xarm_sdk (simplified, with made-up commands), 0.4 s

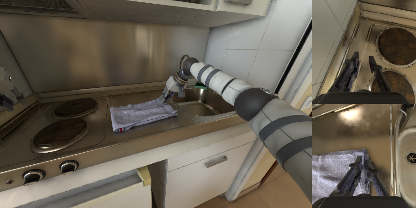R 658 -261 934, 46 31 -83, 5 -94 -33, 12. L 650 337 1014, 55 16 -82, 27 -96 -1, 26. Camera 134 -30 1196, 84 -29 -45, -33 -94 0
right.set_servo_cartesian([658.1, -260.9, 933.6, -158.6, -26.8, -7.0])
right.set_gripper_position(86)
left.set_servo_cartesian([649.6, 336.6, 1014.3, -179.4, -35.0, 15.3])
left.set_gripper_position(188)

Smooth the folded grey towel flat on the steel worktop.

right.set_servo_cartesian([686.2, -261.5, 954.6, -157.2, -32.6, -10.0])
left.set_servo_cartesian([649.6, 336.6, 1014.9, -179.4, -35.0, 15.3])
